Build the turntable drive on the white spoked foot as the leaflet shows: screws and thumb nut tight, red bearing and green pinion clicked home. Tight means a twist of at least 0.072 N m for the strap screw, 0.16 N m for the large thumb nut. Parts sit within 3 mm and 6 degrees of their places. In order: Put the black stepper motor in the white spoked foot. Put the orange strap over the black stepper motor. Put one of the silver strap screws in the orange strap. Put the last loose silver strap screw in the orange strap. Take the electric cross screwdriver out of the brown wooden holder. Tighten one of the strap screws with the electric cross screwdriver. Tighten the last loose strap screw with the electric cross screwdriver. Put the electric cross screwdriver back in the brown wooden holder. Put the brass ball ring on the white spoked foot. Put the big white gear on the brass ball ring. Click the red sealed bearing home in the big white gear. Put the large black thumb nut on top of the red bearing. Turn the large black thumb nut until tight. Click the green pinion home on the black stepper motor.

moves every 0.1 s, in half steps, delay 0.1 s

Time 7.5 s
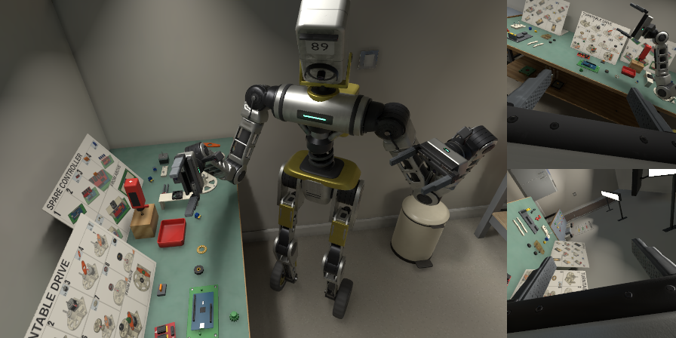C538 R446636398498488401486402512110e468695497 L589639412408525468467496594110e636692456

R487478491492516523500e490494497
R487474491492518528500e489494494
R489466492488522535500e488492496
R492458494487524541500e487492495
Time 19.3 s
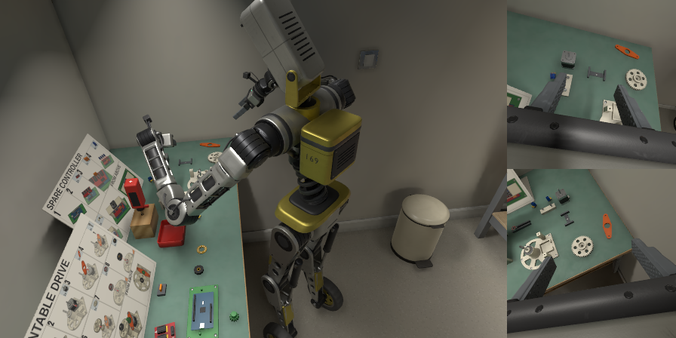C538 R471670572428568512517500599110e575656586 L397682528495564577600498508070e433679429

L454564573486498501500e493492585
L457564572487498500500e495484586
L459562569488498501500
L461558565488498501500
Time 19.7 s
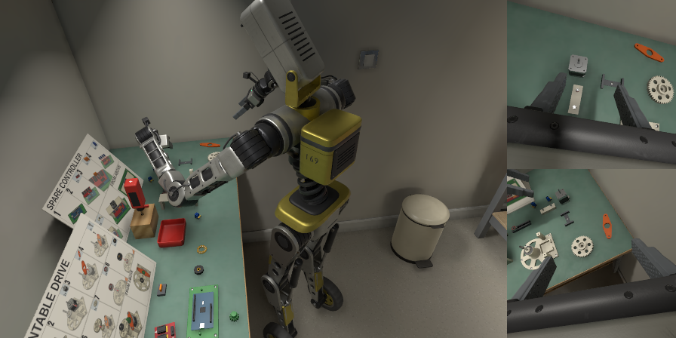C538 R471670572428568512517500599110e575656586 L387696544495571570600499508070e431677447

L467546553490500502500
L475534539492500502500
L487518520
L496506507
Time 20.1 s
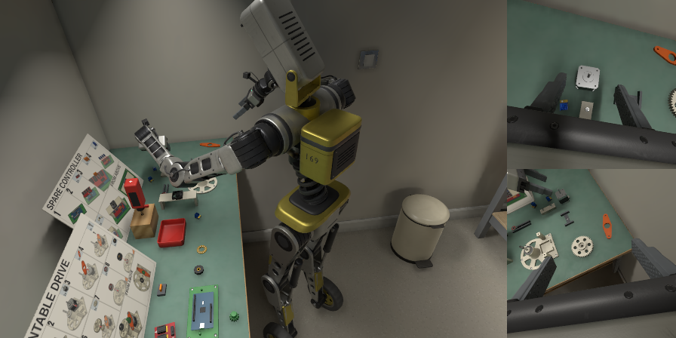C538 R471670572428568512517500599110e575656586 L381704553495576565600500508070e431670463

hold
hold
L499522515500496500500
L497544528500492500500
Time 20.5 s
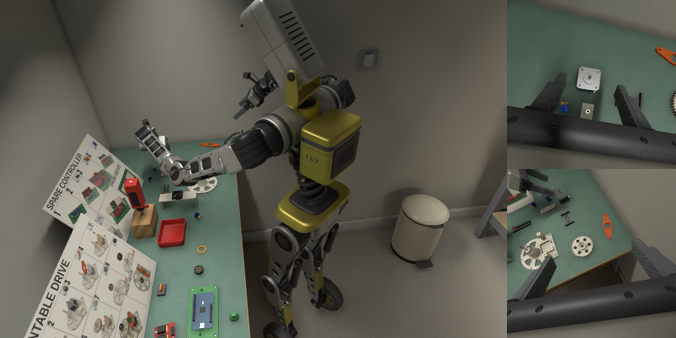C538 R471670572428568512517500599110e575656586 L381706554494576565600500509070e431670464

L497554530500492500500
L496552525
L496544516500498500500
L498532508
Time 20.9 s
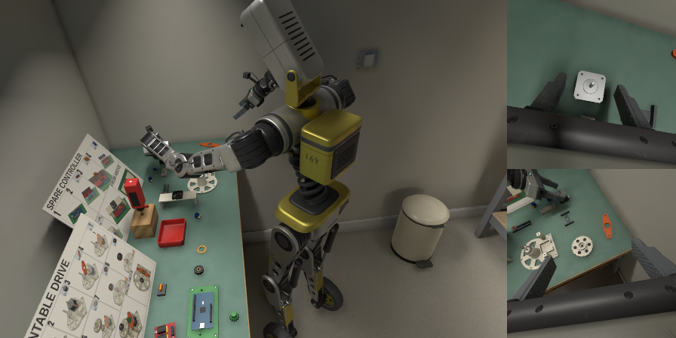C538 R471670572428568512517500599110e575656586 L380717560492576565599500513070e434668472

L501518503
hold
hold
L500500500500500500460
L500502500500500500460
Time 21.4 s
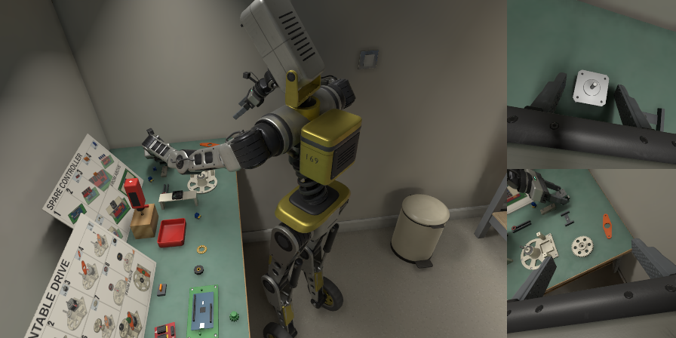C538 R471670572428568512517500599110e575656586 L380720561491576565599500514070e435666475

L500500500500500500460
L500500500500500500490
L500500500500500500490
L500500500500500500490
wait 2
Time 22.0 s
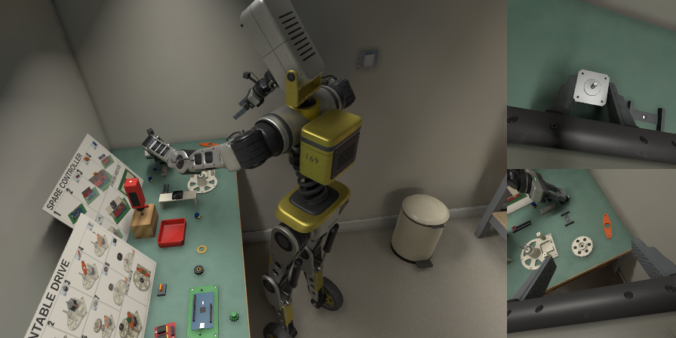C538 R471670572428568512517500599110e575656586 L380720561491576564599500514042e435666475

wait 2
L508472498
L519448494
L542444486e499544447
L564454478501502498500e507552440
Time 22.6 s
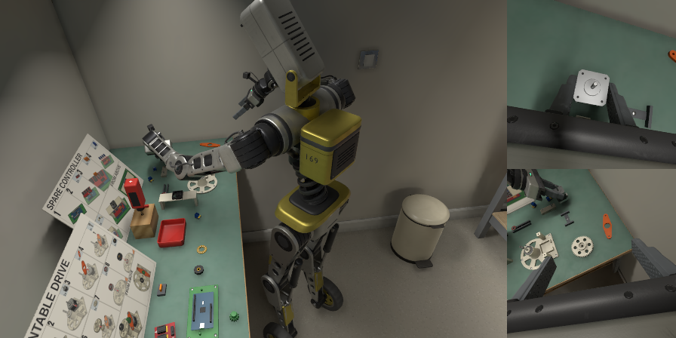C538 R471670572428568512517500599110e575656586 L383714560491576564599500514042e434669470

L580460473501504498500
L589458470
L596458470500504500500
L597456468500504500500
